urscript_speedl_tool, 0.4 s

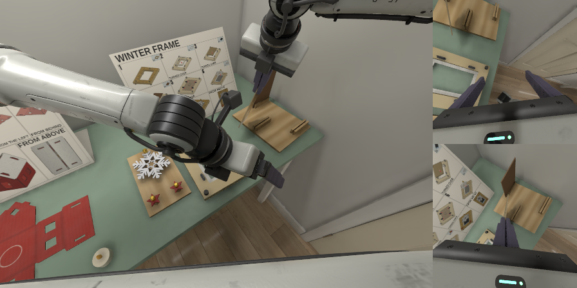R 125 281 432, 4 91 41, 86 18 -48, 2. L 93 365 193, 55 82 15, 74 -40 -54, 117. Base. Head -4 52. Camera 1285, 0 79 62, 100 0 0

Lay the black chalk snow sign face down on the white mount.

speedl(in_tool([-0.044, -0.025, -0.004, 0.94, -0.92, -0.61]), a=5) # right
rq_move(255) # right
speedl(in_tool([0.148, -0.177, -0.127, 0.00, 0.00, 0.00]), a=5) # left
rq_move(22) # left
set_base([0.000, 0.000, 0.000])
set_head([0.00, 0.00])
